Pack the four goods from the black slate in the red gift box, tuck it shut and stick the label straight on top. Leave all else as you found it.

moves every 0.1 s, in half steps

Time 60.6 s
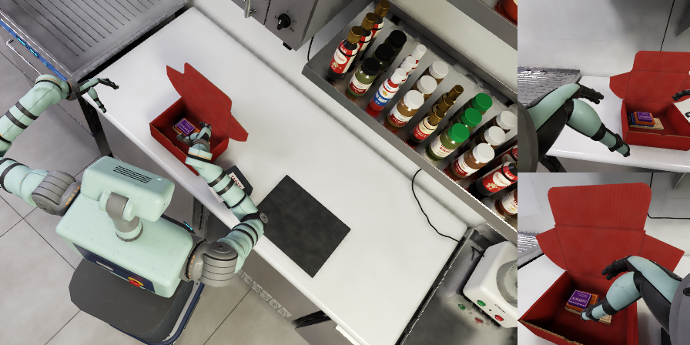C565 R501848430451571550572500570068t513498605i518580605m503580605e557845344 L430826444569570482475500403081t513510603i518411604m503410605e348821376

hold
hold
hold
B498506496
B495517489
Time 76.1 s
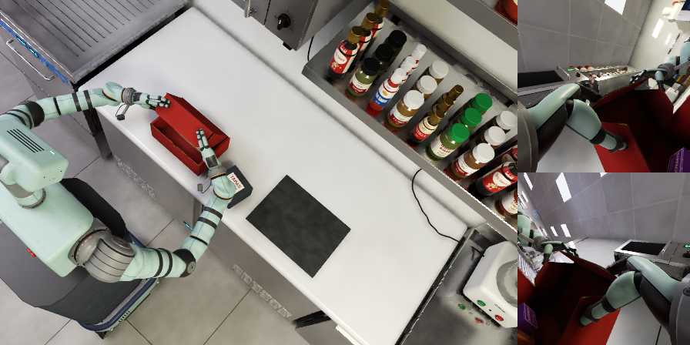C565 R510849422475536590471409528080t513492604i518586605m503587605e498854312 L473850453593536489468591525078t514504604i518415606m503413605e361847435

hold
Rt501502501 Li500499500
Li500501500
Rm501497501
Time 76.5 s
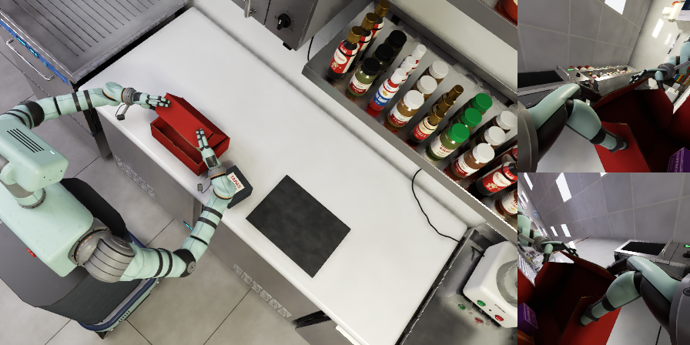C565 R510849422475536590471409528080t513492604i518586605m503587605e498854312 L473849454593536489468591525079t514504604i518413605m504413605e361847435

Lt501499500m500502500
hold
Lt501498501
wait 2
Lt500499500m499502500
R500498497t501499500i500503499m500500501 L496494501498498501500t500500499i500499500
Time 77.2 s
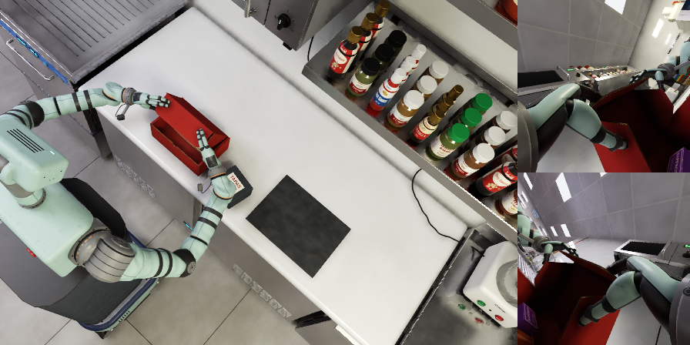C565 R510849422475536590471409528080t513492604i518586605m504587605e498854312 L473849454593536490467591525078t514504604i518413605m503413605e361847435

R503500495t501498500 L486484509494494508500t500502499i500497500m499499501
R505500493t501498499 L477472516489492512500
R506500492t501498499m500499500 L473466520485488513500m500497501
R508500491 L477464519482484515500t500503501m501498500
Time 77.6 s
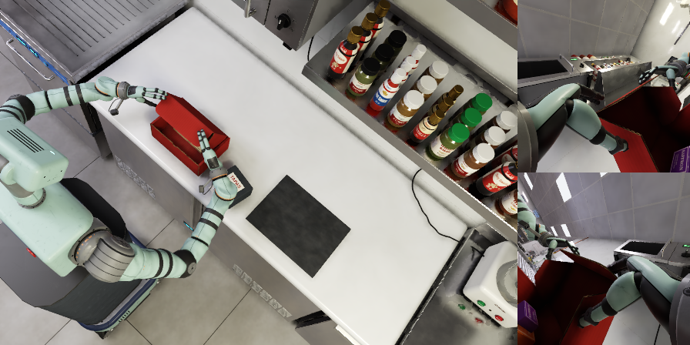C565 R511850420475536590471409528080t513490603i518589604m504591605e498854311 L468844458590544493457589513081t514506603i518412605m503411606e354843438

R508500491m499497500 L489466512480484520500t499504500m501499499
R506500492 L501470504478484521500t499504500
L506472500478482521500
L507472499480482520500
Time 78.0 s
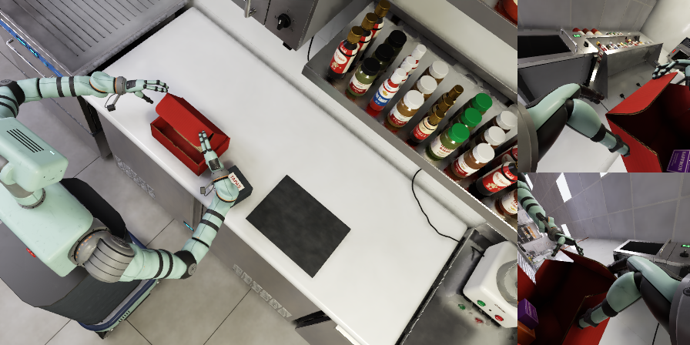C565 R512850419475536590471409528080t513489603i518589604m504591605e499854310 L468839459582557496443582492081t513511603i518412605m504411605e348832444

Rm499495500 L506472498480482520500
L510474497478482521500
Rt500501500m499495501 L513476494478482521500
Rm499495501 L518478487478482521500
